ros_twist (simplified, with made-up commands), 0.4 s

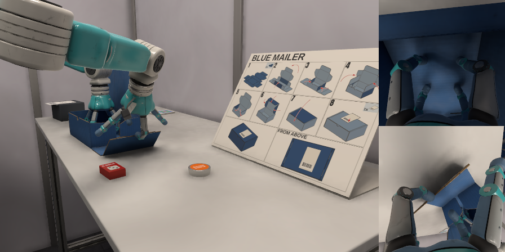R 523 -180 65, -2 46 -89, -7 89 46, 39, tips 0 -26 110, 96 0 108, 0 26 111, -96 0 109. L 513 92 15, 0 0 -100, 71 70 0, 73, tips 0 44 123, 44 0 123, 0 -43 123, -46 0 123. Base. Camera 247 -930 244, 50 84 -21, 85 -52 -2

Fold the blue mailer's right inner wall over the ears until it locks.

right_twist: {linear: {x: 0.001, y: 0.001, z: 0.000}, angular: {x: 0.00, y: 0.00, z: 0.00}}
right_gripper: {position: 0.042}
right_thumb: {thumb_x: 0.000, thumb_y: -0.002, thumb_z: 0.003}
right_index: {index_x: 0.000, index_y: 0.000, index_z: 0.000}
right_middle: {middle_x: 0.000, middle_y: 0.000, middle_z: 0.000}
right_ring: {ring_x: 0.000, ring_y: 0.000, ring_z: 0.000}
left_twist: {linear: {x: 0.000, y: 0.000, z: 0.000}, angular: {x: 0.00, y: 0.00, z: 0.00}}
left_gripper: {position: 0.082}
left_thumb: {thumb_x: 0.000, thumb_y: 0.000, thumb_z: 0.000}
left_index: {index_x: 0.000, index_y: 0.000, index_z: 0.000}
left_middle: {middle_x: 0.000, middle_y: -0.003, middle_z: 0.001}
left_ring: {ring_x: 0.003, ring_y: 0.000, ring_z: 0.002}
cmd_vel: {linear: {x: 0.000, y: 0.000}, angular: {z: 0.000}}
